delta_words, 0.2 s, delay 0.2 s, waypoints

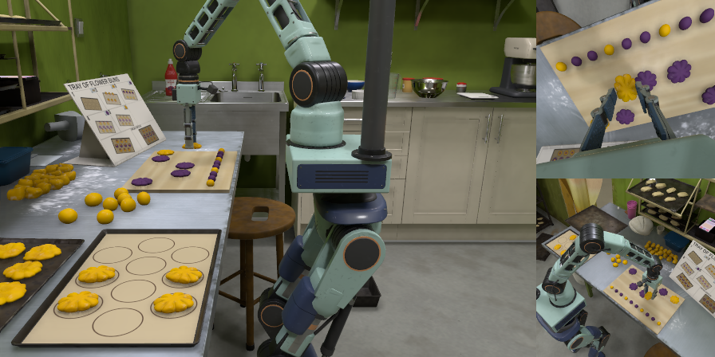R -248 330 1489, -1 100 1, -3 1 -100, 43. Base. Camera 419, 0 29 96, 100 -1 0

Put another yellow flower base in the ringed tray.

R right 20 near 110 cw 2 close 1 B500501500
